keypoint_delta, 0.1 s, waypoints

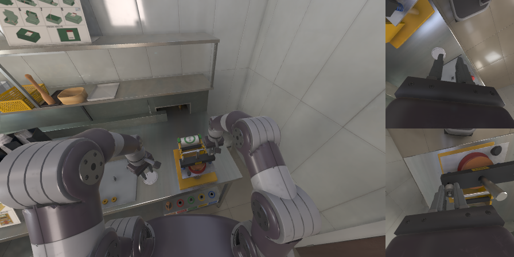R 110 614 442, -1 100 1, -97 -1 -24, 21. L -220 585 296, 1 100 1, -53 1 -85, 32. Base. Camera 880, 0 69 72, 100 0 0

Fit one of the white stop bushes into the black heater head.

R501506499479500495520500506 L500500499497499501499499501 B500499500
